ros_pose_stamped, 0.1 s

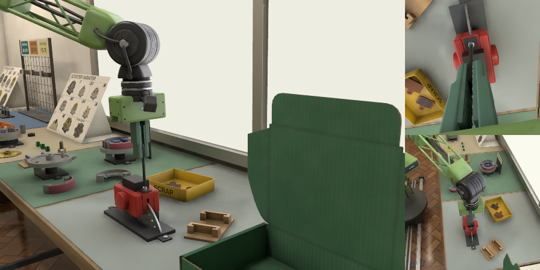R 1025 -88 155, 2 -2 -100, -65 -76 1, 4. Base. Camera 1285 -922 395, -15 97 -21, 99 15 -2
pose: {position: {x: 1.0247, y: -0.0875, z: 0.1549}, orientation: {x: 0.938, y: -0.345, z: 0.013, w: 0.008}}
gripper: {position: 0.0043}
base: {forward: 0.0000, left: 0.0000, turn_left: 0.000}

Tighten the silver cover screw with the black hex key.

pose: {position: {x: 1.0247, y: -0.0875, z: 0.1509}, orientation: {x: 0.938, y: -0.345, z: 0.013, w: 0.008}}
gripper: {position: 0.0000}
base: {forward: 0.0000, left: -0.0001, turn_left: 0.000}
